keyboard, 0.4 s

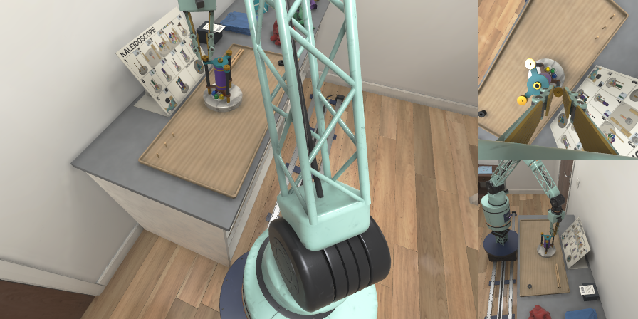R -135 490 849, 0 100 0, -100 0 -9, 26. Base. Camera 718, 0 82 58, 100 0 0

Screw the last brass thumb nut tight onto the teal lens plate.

> f3 e5 x9
